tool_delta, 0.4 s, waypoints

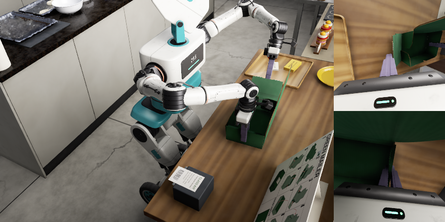R 258 1011 1017, 1 100 0, -46 0 -89, 9. L 427 955 1349, -21 89 -41, -32 -46 -83, 0. Base. Camera 1869, -5 63 77, 100 8 0

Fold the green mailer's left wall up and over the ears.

R500500504500499500496 L493573491528501510501 B500500500
